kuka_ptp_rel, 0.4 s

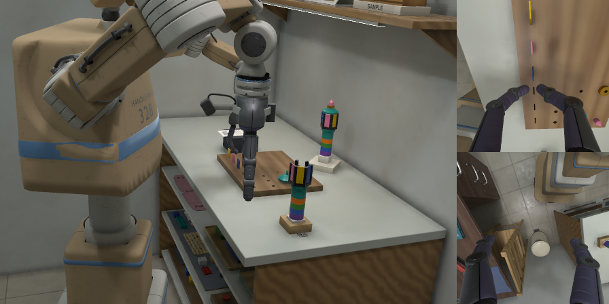R joints 135 40 -106 123 -83 35 81, 313 -264 354, 0 0 -100, 0 100 0, 126, tips 0 -74 146, 0 74 147. L joints 96 69 -126 66 -62 15 -72, 327 611 95, 0 -1 -100, 95 30 0, 11, tips 0 14 146, 0 -14 146. Torso joints 537. Base. Camera 269 -1119 701, 1 94 -34, 100 1 5

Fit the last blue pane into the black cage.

L: PTP_REL {A1 -1.32, A2 -0.34, A3 -0.57, A4 -2.88, A5 1.23, A6 1.67, A7 -1.80}
L: GRIP(11.1)
